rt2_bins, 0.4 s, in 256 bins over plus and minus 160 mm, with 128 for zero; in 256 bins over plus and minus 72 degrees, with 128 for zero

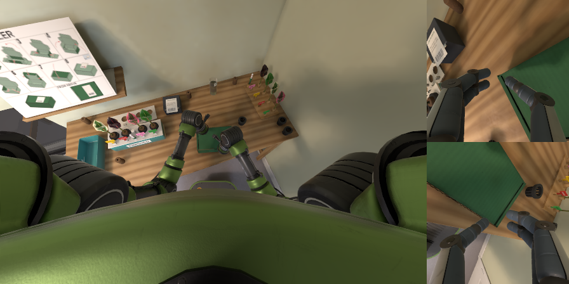R 385 -87 127, 46 -22 -86, 67 -55 50, 30, tips 0 -24 146, 12 23 147, -12 23 147. L 498 95 112, 46 23 -86, -45 -77 -44, 25, tips 0 21 145, 12 -21 146, -12 -21 146. Base. Head 0 69. Camera 89 0 910, 36 0 -93, 0 -100 0

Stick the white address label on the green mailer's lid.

0 170 131 130 141 145 83 194 128 128 128 128 128 128 128 128 128 158 188 125 157 111 93 194 128 128 128 128 128 128 128 128 128 128 128 128 128 128
